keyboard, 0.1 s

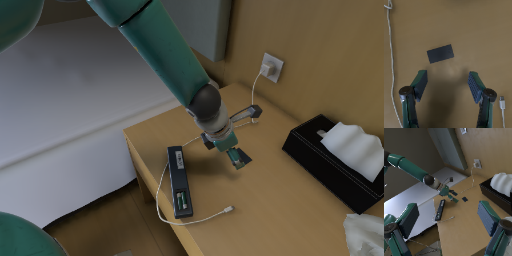R 312 213 12, -36 8 93, 86 41 30, 96. L 122 473 371, 42 90 16, 29 4 -96, 70. Camera 1058, 1 71 70, 100 -2 0

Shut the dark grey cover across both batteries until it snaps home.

L> d7 f2 w6 k1 q5
